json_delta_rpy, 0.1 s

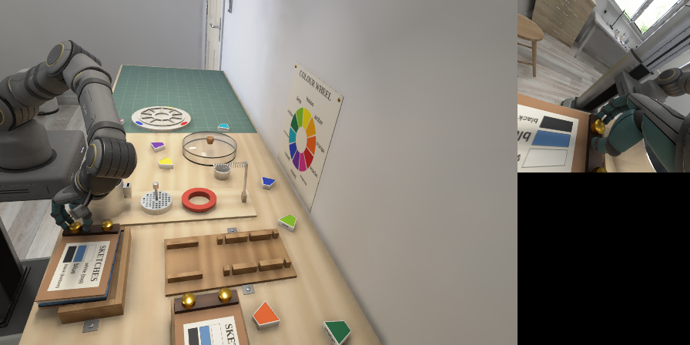R 258 -348 874, 0 0 -100, -83 56 0, 29, tips 8 20 103, 21 61 105, 5 62 105. Base. Camera 437 -879 1350, 29 79 -54, 95 -27 13

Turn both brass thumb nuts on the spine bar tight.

{"arm": {"position": {"x": 0.0, "y": 0.0, "z": 2.8}, "grip": 0.45, "thumb": {"thumb_x": 0.7, "thumb_y": -1.5, "thumb_z": 0.2}}}
